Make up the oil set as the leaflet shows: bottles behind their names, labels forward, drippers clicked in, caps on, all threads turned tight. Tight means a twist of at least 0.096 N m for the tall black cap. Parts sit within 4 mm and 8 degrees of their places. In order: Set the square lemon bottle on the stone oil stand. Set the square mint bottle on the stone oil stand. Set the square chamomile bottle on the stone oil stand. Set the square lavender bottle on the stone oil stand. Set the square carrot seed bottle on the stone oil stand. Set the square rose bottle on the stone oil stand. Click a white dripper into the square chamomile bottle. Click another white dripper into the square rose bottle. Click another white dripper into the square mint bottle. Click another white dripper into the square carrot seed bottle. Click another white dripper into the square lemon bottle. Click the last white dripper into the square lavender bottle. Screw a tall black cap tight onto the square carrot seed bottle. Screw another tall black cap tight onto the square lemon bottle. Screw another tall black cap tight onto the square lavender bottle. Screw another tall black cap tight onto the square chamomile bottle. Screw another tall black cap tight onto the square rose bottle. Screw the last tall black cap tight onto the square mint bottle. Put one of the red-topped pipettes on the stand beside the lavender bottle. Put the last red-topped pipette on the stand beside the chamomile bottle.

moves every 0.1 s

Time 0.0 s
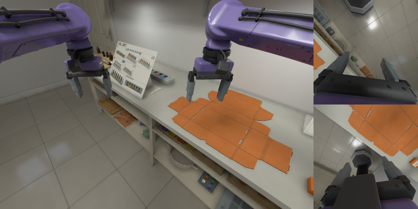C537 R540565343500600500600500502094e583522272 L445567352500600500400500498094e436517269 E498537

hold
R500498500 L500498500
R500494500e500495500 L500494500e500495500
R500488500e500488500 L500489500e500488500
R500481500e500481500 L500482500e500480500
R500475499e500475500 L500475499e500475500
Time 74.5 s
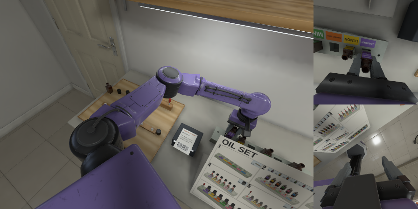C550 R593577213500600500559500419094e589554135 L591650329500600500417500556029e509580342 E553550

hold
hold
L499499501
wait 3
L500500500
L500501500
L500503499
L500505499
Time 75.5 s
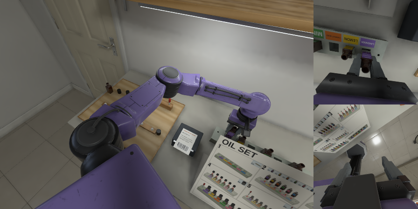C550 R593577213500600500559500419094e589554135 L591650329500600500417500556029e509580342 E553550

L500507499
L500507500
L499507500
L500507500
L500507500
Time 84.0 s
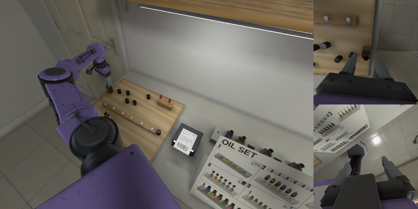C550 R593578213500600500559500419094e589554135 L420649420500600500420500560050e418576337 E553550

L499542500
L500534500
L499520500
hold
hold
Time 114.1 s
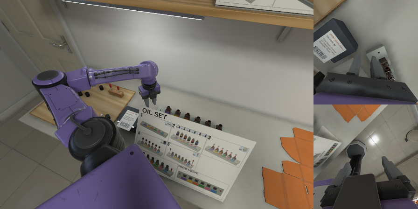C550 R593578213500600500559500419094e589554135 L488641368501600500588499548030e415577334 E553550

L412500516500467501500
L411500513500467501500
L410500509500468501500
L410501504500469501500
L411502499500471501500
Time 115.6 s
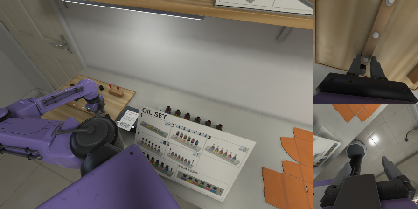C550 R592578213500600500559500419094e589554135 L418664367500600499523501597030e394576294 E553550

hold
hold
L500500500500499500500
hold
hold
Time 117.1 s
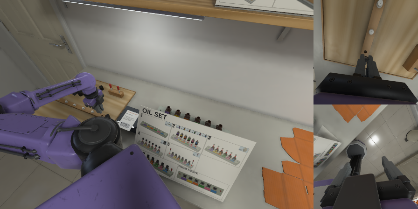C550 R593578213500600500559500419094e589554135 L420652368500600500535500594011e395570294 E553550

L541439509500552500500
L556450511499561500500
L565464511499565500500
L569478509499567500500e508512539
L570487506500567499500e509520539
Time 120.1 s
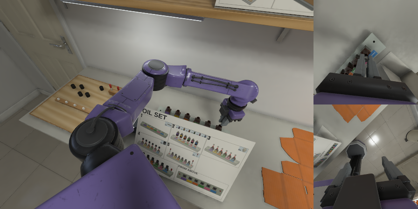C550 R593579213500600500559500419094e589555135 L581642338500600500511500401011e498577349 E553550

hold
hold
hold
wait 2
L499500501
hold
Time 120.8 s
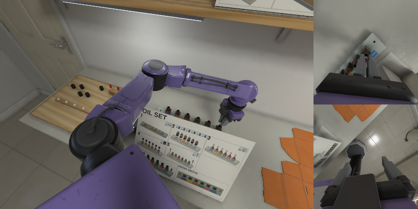C550 R593579213500600500559500419094e589555135 L580643338500600500512500401011e498577349 E553550

hold
L500500500
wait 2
L500502500
L500506499
L500511499
L500516499
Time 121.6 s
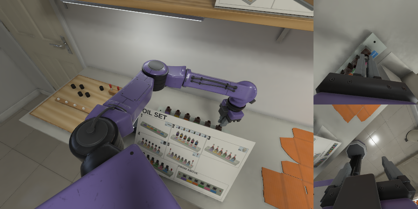C550 R593579213500600500559500419094e589555135 L580644338500600500512500401011e498578349 E553550

L500519500
L500520500
L500519500
hold
L499516501
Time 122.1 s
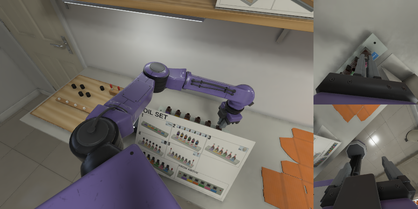C550 R593579213500600500559500419094e590555136 L582648339501600500512500401011e500580350 E553550

hold
hold
L499514501
hold
hold
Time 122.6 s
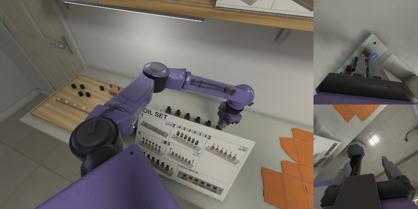C550 R593579213500600500559500419094e590555136 L581648339501600500512500401011e499579350 E553550

L499508501
L499503501500500501514
L499502501
hold
hold
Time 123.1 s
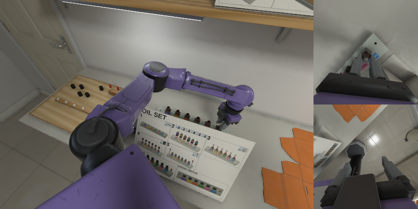C550 R592579213500600500559500419094e589555135 L580648338500600500512500401025e498579348 E553550

L499496499
L496490500500498500500e497497502
L490483502500495500500e490495505
L473480508499487500500
L453482513499478500505
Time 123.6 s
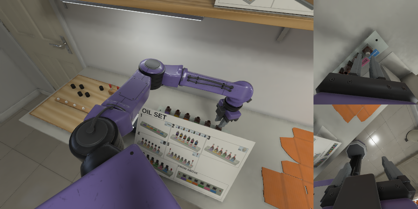C550 R592579213500600500559500419094e588555135 L575643339500600500520500402025e494577350 E553550

L433488519500467500500
L421492523500459501500e425488515
L416496527500452501500e418493509
L415498529499448501500e415499502
L416500530499444501500
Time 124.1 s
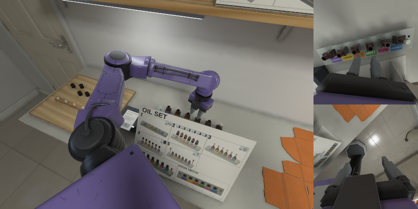C550 R593578213500600500559500419094e589554135 L545639350501600500571499430030e465572356 E553550

L416500531499442501500
L416501532499439501500
L416501532499437501500
L416501531499435501500
L416501530499434501500
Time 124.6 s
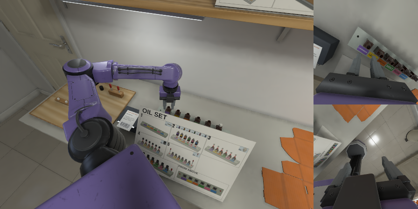C550 R593578213500600500559500419094e589554135 L512640363501600500600499508030e433575348 E553550

L416501529500434502500
L416501528500433502500
L415501526500433502500
L414501524500433501500
L413501521500433501500
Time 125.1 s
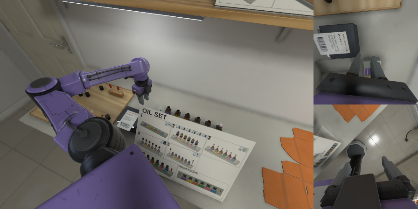C550 R593578213500600500559500419094e589554135 L479640374501600500554500584030e410581330 E553550

L412502519499434501500
L411503515499435501500
L410504512500436501500
L410506507500439501500
L410509503500441501500
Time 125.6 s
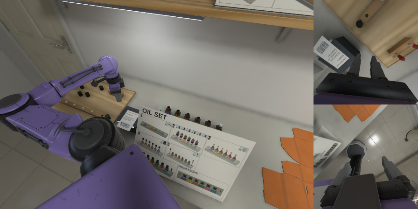C550 R593578213500600500559500419094e589554135 L444642380501600500469500595030e399581311 E553550

L411513498500444501500
L412517494500447501500
L416525489500452501500e492500467
L423533486500457501500e495507473
L440542487500467501500e498515482
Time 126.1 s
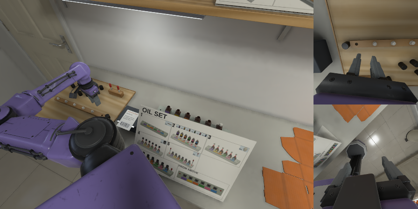C550 R593577213500600500559500419094e589554135 L410650377500600500415500553030e395579297 E553550

L459546490500477501500
L478542494500487500500
L490533497e501507502
L497520499e500501502
hold
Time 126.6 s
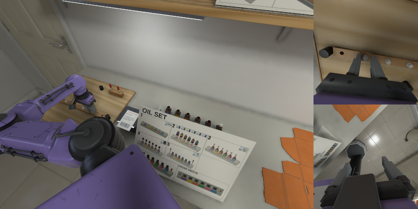C550 R593578213500600500559500419094e589554135 L402664375500600499408501539030e395583295 E553550

hold
hold
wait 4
L501500499
hold
hold
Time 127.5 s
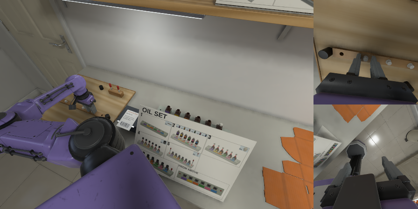C550 R593577213500600500559500419094e589554135 L402664375500600500408500539030e395583296 E553550

hold
L500500500500500500470
hold
hold
hold
L500498500
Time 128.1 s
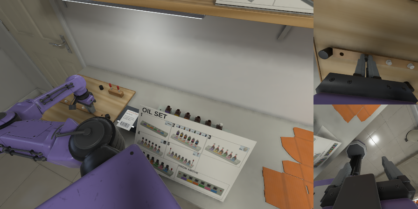C550 R593577213500600500559500419094e589554135 L402664375500600500408500539010e395583296 E553550

L500488500
L501476501500502500500
L506457504500512500500e499486497
L514443508500526500500e499485499
L529437515500542500500e501487510
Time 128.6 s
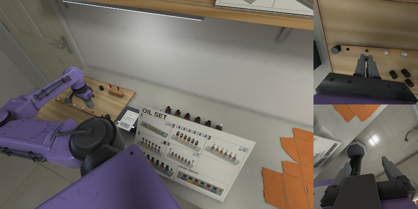C550 R593578213500600500559500419094e589554135 L405651376500600500415500553010e395580294 E553550

L543441521500554500500e503491520
L558453523500562500500e506497530
L567467520500566500500e508501534
L572480513500568500500e509507532
L573489505500568500500e510508531
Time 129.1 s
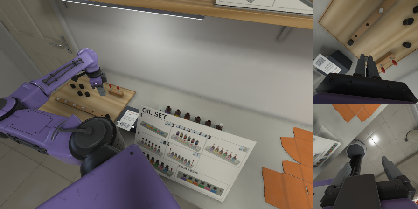C550 R593578213500600500559500419094e589554135 L428635383500600500485500599010e397578304 E553550

L572494497500568500500e510511527
L571498490500568500500
L571499484500568499500
L572500479500568499500
L574500475500568499500
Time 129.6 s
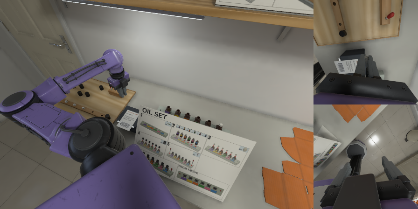C550 R593578213500600500559500419094e589554135 L457634378500600500572500569010e401582314 E553550

L576500471500567500500
L579500468500563500500
L582500466499556500500
L584500466499540499500
L585499466499523499500
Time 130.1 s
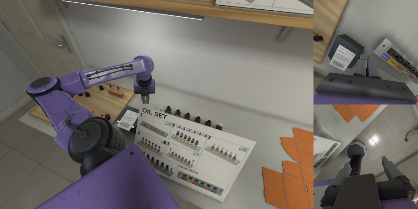C550 R593578213500600500559500419094e589554135 L489634365499600500600501499010e411581330 E553550

L586500467
L588500469
L589500471
L590500473500499499500
L591500476
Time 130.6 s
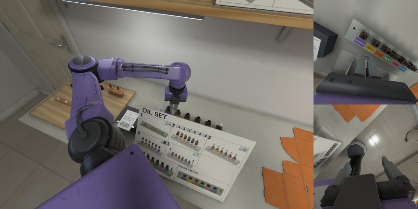C550 R593578213500600500559500419094e589554135 L524634353499600500600501493010e438573350 E553550

L591500478
L591501480
L589504481e589493504
L581508484
L568513487
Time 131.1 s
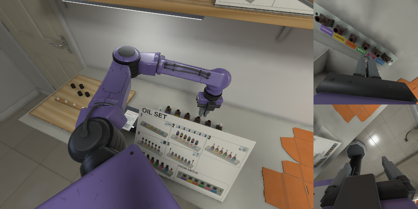C550 R592578213500600500559500419094e589554135 L558636345498600499600502493010e474568356 E553550

L546518492
L525519496
L510515499
hold
hold
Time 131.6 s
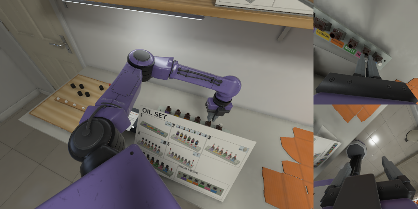C550 R593578213500600500559500419094e589554135 L567642344500600500600500494010e486570353 E553550

hold
hold
L500501500
L500505501
L500510501
